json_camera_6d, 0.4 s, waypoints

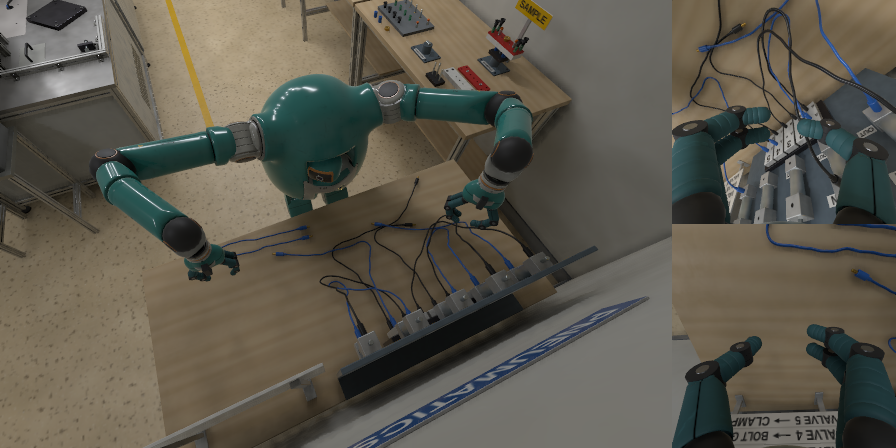R -318 133 827, -2 48 88, 92 -34 20, 50, tips 0 -34 146, 12 33 147, -12 33 147. L 340 -5 804, -7 58 82, 89 40 -21, 26, tips 0 22 129, 12 -21 130, -12 -21 130. Base. Camera 974, 2 -47 -88
{"right": {"position": [-0.318, 0.133, 0.827], "rotation": [-0.398, -0.811, 0.429, 0.917, -0.342, 0.204], "gripper": 0.050, "thumb": [0.000, -0.034, 0.146], "index": [0.012, 0.033, 0.147], "middle": [-0.012, 0.033, 0.147]}, "left": {"position": [0.340, -0.005, 0.804], "rotation": [0.442, -0.716, 0.541, 0.895, 0.396, -0.207], "gripper": 0.026, "thumb": [0.000, 0.022, 0.129], "index": [0.012, -0.021, 0.130], "middle": [-0.012, -0.021, 0.130]}, "base": [0.000, 0.000, 0.000]}

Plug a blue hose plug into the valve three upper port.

{"right": {"position": [-0.319, 0.133, 0.827], "rotation": [-0.398, -0.811, 0.430, 0.917, -0.341, 0.205], "gripper": 0.050, "thumb": [0.000, -0.034, 0.146], "index": [0.012, 0.033, 0.147], "middle": [-0.012, 0.033, 0.147]}, "left": {"position": [0.277, -0.009, 0.870], "rotation": [0.858, -0.363, 0.363, 0.495, 0.772, -0.399], "gripper": 0.026, "thumb": [0.000, 0.022, 0.129], "index": [0.012, -0.022, 0.130], "middle": [-0.012, -0.021, 0.130]}, "base": [0.000, 0.000, 0.000]}
